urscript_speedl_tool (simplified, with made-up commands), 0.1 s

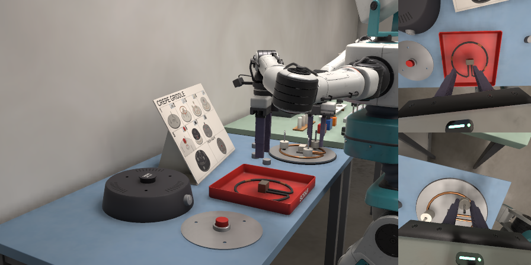R 462 465 1650, 0 100 0, 90 0 -44, 33. L 185 363 1206, 0 100 0, 39 0 92, 52. Base. Camera 502, 0 25 97, 100 0 0

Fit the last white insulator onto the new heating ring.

right: speedl(in_tool([0.000, 0.000, 0.000, 0.00, 0.00, 0.00]), a=5)
right: rq_move(156)
left: speedl(in_tool([0.000, 0.000, 0.000, 0.00, 0.00, 0.00]), a=5)
left: rq_move(151)
set_base([0.000, 0.000, 0.00])
